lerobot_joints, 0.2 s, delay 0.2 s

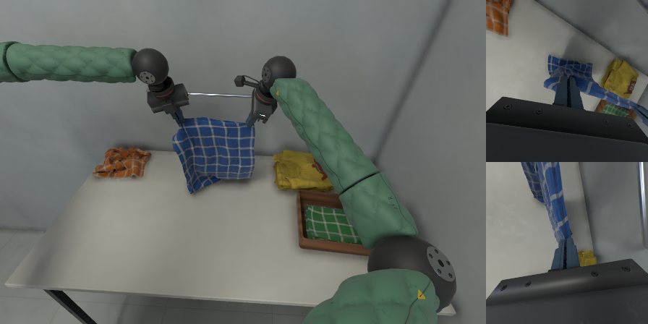R joints 75 28 -62 89 -97 83 -63, 894 -8 335, 15 45 -88, 85 40 34, 2. L joints 98 49 -94 113 75 -82 -76, 794 200 333, 37 2 -93, 59 -78 21, 3. Torso joints 708. Base. Camera 264 -315 745, 68 36 -64, 48 -88 2
{"right_j1.pos": 74.7, "right_j2.pos": 28.1, "right_j3.pos": -61.7, "right_j4.pos": 89.1, "right_j5.pos": -97.2, "right_j6.pos": 82.9, "right_j7.pos": -63.3, "right_grip.pos": 2, "left_j1.pos": 98.4, "left_j2.pos": 48.9, "left_j3.pos": -94.0, "left_j4.pos": 112.8, "left_j5.pos": 75.2, "left_j6.pos": -81.6, "left_j7.pos": -75.9, "left_grip.pos": 3, "t1.pos": 708.3, "forward.pos": 0.0, "left.pos": 0.0, "turn_left.pos": 0.0}

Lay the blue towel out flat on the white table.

{"right_j1.pos": 69.1, "right_j2.pos": 34.2, "right_j3.pos": -62.5, "right_j4.pos": 99.0, "right_j5.pos": -99.2, "right_j6.pos": 80.1, "right_j7.pos": -60.4, "right_grip.pos": 4, "left_j1.pos": 95.6, "left_j2.pos": 48.9, "left_j3.pos": -96.9, "left_j4.pos": 120.4, "left_j5.pos": 70.3, "left_j6.pos": -80.6, "left_j7.pos": -67.4, "left_grip.pos": 5, "t1.pos": 707.7, "forward.pos": 0.0, "left.pos": 0.0, "turn_left.pos": 0.0}
